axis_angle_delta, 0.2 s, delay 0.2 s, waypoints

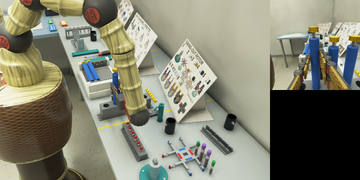R 420 -56 188, -1 99 -14, 100 1 0, 27. Base. Camera 121 -1006 886, 31 75 -59, 93 -36 3

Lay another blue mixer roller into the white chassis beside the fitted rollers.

position: 0.0 -0.1 6.3; rotation: -0.71 0.10 0.70 0.3; gripper: 1.9
base: 0.0 -0.1 0.0
